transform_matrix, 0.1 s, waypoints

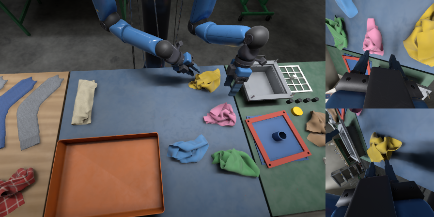R 262 212 84, -2 77 -64, 2 -64 -77, 30. L 395 348 143, 34 -1 -94, -94 1 -34, 59. Base. Camera 738 10 704, -39 5 -92, 0 100 6
right matrix: 1.000 0.018 -0.025 0.262 0.031 -0.643 0.765 0.212 -0.002 -0.766 -0.643 0.084; gripper: 0.030
left matrix: -0.012 -0.940 0.342 0.395 -1.000 0.011 -0.006 0.348 0.002 -0.342 -0.940 0.143; gripper: 0.059
base: 0.000 0.000 0.000

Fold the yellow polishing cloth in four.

right matrix: 1.000 0.019 -0.016 0.262 0.024 -0.650 0.760 0.213 0.004 -0.760 -0.650 0.082
